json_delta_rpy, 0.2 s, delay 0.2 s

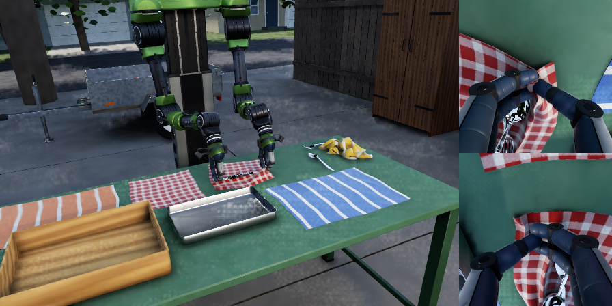R 596 -102 38, 6 0 -100, -100 -1 -6, 0, tips 0 -2 141, 12 3 144, -12 3 144. L 599 119 39, 4 0 -100, 100 1 4, 0, tips 0 5 143, 12 -6 145, -12 -7 145. Base. Camera 1787 -504 673, -86 33 -39, 38 93 -5

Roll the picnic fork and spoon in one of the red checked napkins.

{"right": {"thumb": {"thumb_x": 0.0, "thumb_y": -11.6, "thumb_z": 6.1}, "index": {"index_x": 0.0, "index_y": 9.6, "index_z": 4.6}, "middle": {"middle_x": 0.0, "middle_y": 9.6, "middle_z": 4.6}}}
